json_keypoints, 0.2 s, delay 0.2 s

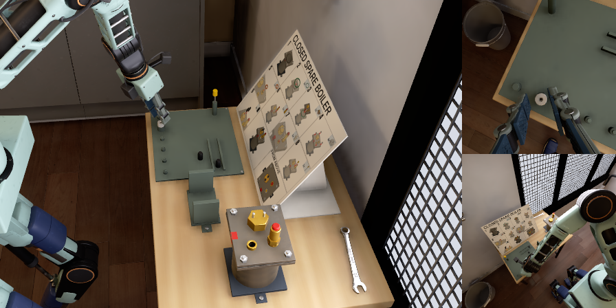R 379 336 847, 25 23 -94, 69 -72 0, 30. Base. Camera 458 -718 1735, 8 71 -70, 100 -7 5
{"arm": {"points": [349.4, 307.5, 959.8, 361.6, 353.6, 846.9, 396.2, 317.6, 846.9]}, "base": [0.0, 0.0, 0.000]}

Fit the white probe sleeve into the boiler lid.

{"arm": {"points": [349.9, 307.1, 939.3, 362.3, 353.2, 826.3, 396.8, 317.1, 826.5]}}
